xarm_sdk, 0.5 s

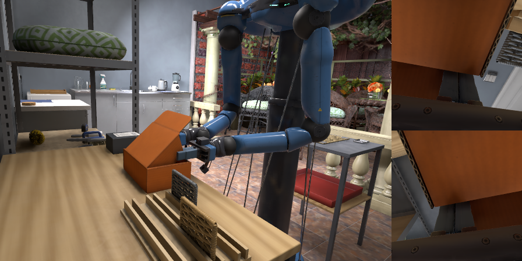R 504 -113 105, 100 1 -2, -1 100 6, 6. L 492 91 105, 99 13 -1, -13 99 -7, 6. Base. Camera 837 770 346, -50 -84 -20, -86 50 5
right.set_servo_cartesian([503.9, -112.7, 105.0, 110.8, 86.2, 111.2])
right.set_gripper_position(55)
left.set_servo_cartesian([491.9, 90.9, 105.1, -102.3, 86.1, -95.0])
left.set_gripper_position(55)
base.move(0.0, 0.0, 0.0)

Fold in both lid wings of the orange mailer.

right.set_servo_cartesian([503.9, -112.7, 105.2, 111.4, 86.1, 111.7])
right.set_gripper_position(31)
left.set_servo_cartesian([492.0, 90.9, 104.8, -102.8, 86.1, -95.5])
left.set_gripper_position(417)
base.move(0.1, 0.0, 0.0)
